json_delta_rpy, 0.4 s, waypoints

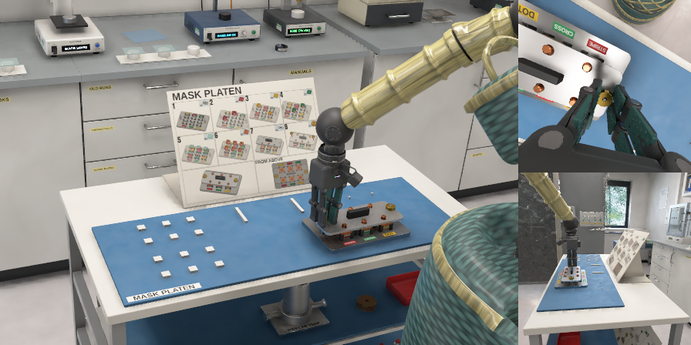R 682 -82 72, 1 1 -100, -8 100 1, 20. Camera -551 823 963, 77 -45 -46, -48 -88 6

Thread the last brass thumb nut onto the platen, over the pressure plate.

{"arm": {"position": {"x": -0.2, "y": 1.1, "z": -0.2}, "rotation": {"roll": 0.0, "pitch": 0.5, "yaw": -48.6}, "grip": 0.11}}
